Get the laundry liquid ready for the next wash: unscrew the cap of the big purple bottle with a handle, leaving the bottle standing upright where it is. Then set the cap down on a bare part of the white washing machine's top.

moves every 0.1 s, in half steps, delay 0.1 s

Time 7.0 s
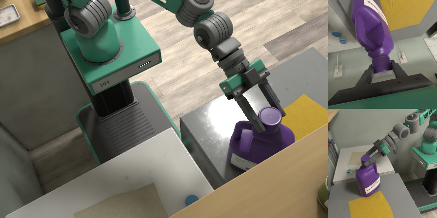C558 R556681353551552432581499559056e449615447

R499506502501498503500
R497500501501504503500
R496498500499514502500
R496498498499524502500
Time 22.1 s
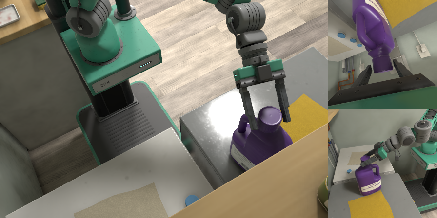C558 R554681351518553417598500521073e467622447

hold
R500500500
hold
R500500500500500500471
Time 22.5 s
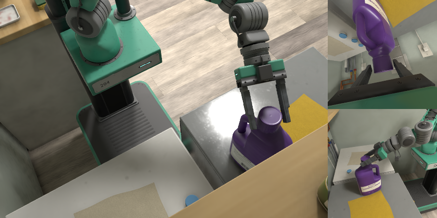C558 R554681351516553417598500519073e468623447

R500500500
hold
hold
hold
hold
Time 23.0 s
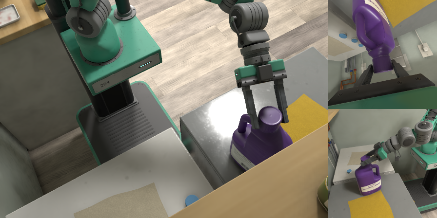C558 R554681351516553417598500520058e468623447

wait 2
R498506499
R498518499503500499500
R498526499504494500500
R500528500504484500500
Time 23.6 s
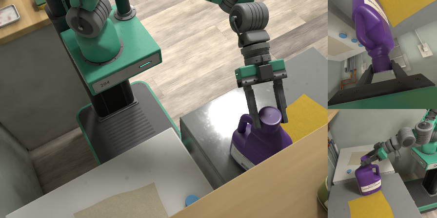C558 R554681351516553417598500520056e468623447

R503530499504472500500
R503530499504464500500
R503530499504460500500
R502530501505458503500
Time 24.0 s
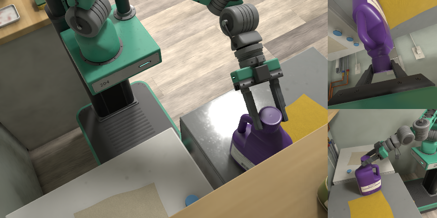C558 R555681351531553421593500537056e458619447

R502530501505456503500
R502530501505456503500
R502530501505456503500
R501530503504458505500
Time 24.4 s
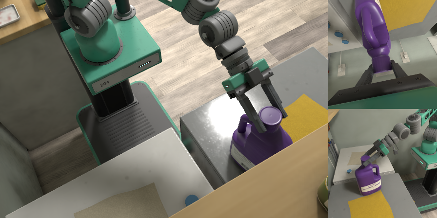C558 R556681352552553433579500561056e448615447

R499530502504458505500
R499532502504458505500
R499532502504456505500
R499532502503456504500
